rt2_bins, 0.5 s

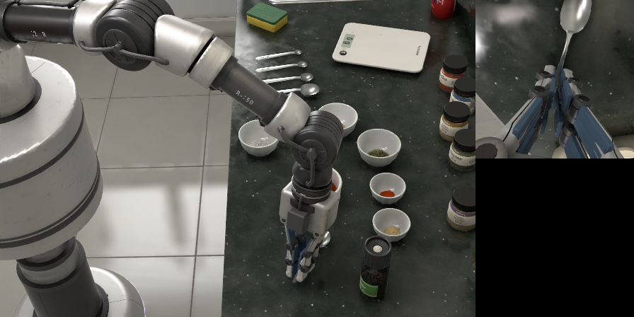R 66 -640 41, -21 0 -98, -2 -100 0, 7. Camera -598 -992 1029, 59 41 -69, 52 -85 -6

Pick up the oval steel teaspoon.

0 128 132 119 128 128 97 254
